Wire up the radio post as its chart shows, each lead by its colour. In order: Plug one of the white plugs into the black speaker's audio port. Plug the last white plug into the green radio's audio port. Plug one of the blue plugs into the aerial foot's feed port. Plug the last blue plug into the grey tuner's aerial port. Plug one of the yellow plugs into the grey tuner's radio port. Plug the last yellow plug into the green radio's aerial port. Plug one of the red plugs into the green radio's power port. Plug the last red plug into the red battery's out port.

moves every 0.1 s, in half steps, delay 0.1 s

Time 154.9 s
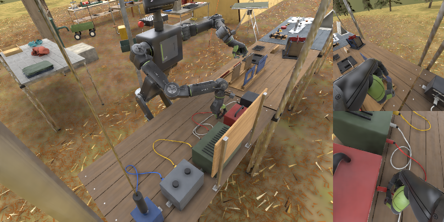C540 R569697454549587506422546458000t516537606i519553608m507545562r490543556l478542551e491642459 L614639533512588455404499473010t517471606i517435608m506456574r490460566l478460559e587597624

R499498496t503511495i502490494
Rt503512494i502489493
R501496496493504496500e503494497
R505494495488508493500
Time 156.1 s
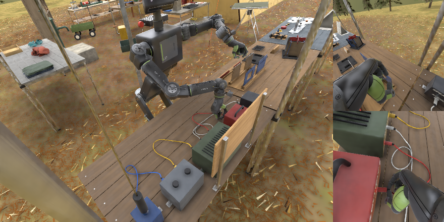C540 R570697452553585494422546458000t515538606i520554608m507545562r490543556l478542551e491643459 L614639533512588455404499473010t517471606i517435608m506456574r490460566l478460559e587597624

hold
R509492494
R508494492
R505494488
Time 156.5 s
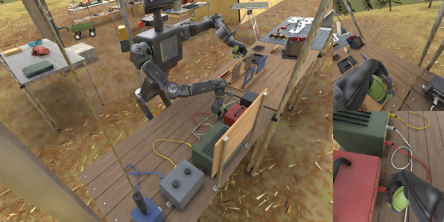C540 R571697452553585494422546458000t515538606i520554608m507545562r490543556l478542551e491642459 L614639533512588455404499473010t517471606i517435608m506456574r490460566l478460559e587597624

hold
hold
R509492485
R512490483
hold
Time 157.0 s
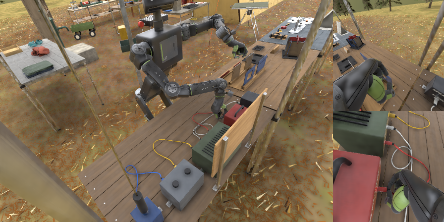C540 R571697452553585495422546458000t515538606i520554608m507545562r490543556l478542551e491642459 L614639534512588455404499473010t517471606i517435608m506456574r490460566l478460559e587597624

hold
R505494488
R499496494
R496498499
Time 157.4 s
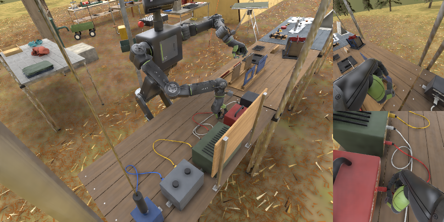C540 R571697452553584494422546458000t515538606i520554608m507545562r490543556l478542551e491643459 L614639533512588455404499473010t517471606i517435608m506456574r490460566l478460559e587597624

R494498501
hold
hold
Rt503508495i500491495
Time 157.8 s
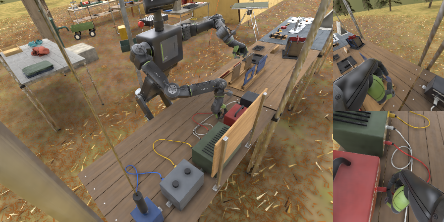C540 R570697452554584494422546458000t515538606i520553608m507545562r490543556l478542551e490643459 L614639533512589455404499473010t517471606i517435608m506456574r490460566l478460559e587597624

R496498501t503505497i500494497
hold
Rt503503498i501498498m500500502r500499502l500499501
Rt502497501i499506499m500498507r500498506l500499503
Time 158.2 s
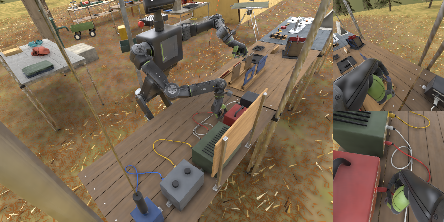C540 R570697452554584494422546458000t516537606i520553608m507545563r490543556l478542551e490643459 L614639533512589455404499473010t517471606i517435608m506456574r490460566l478460559e587597624

Rt502493501i499511500m500499507r500498509l501497506
Rt501492501i498511500m500500506l501498507
Ri498506500m499500506r500500504
Rt500498499i499502500r500500502
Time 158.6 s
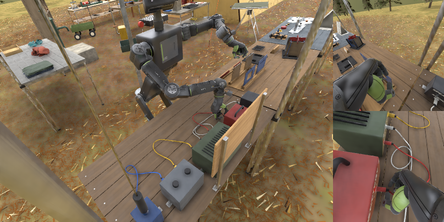C540 R570697452554584494422546458010t518529607i518565607m506544572r490541565l479539558e490643459 L614639533512588455404499473010t517471606i517435608m506456574r490460566l478460559e587597624

Rt500500499m500500502
Rm500500501
Ri500499500
R496494501
R491486506
R484474512
